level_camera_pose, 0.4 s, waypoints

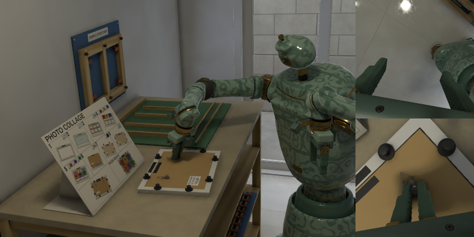R -49 757 1638, -25 94 22, 66 0 75, 11. L 405 659 1311, -1 100 0, -4 0 100, 86. Base. Camera 791, -2 35 94, 100 6 0
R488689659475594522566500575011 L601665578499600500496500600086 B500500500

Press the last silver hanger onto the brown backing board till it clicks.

R488689659475594522566500575042
